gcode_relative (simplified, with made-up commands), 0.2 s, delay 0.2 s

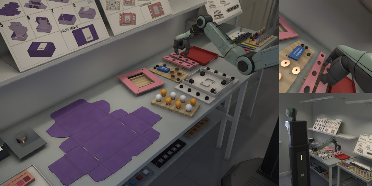R -16 -744 875, 0 0 -100, 1 -100 0, 20, tips 19 28 149, 20 83 150, 8 53 90, -13 48 80. Base. Camera 1216 152 1623, -57 -59 -57, -71 71 -2

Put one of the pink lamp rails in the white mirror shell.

G91 G1 X10.2 Y-6.1 Z-12.3 A0.0 B0.0 C1.2 S20.6
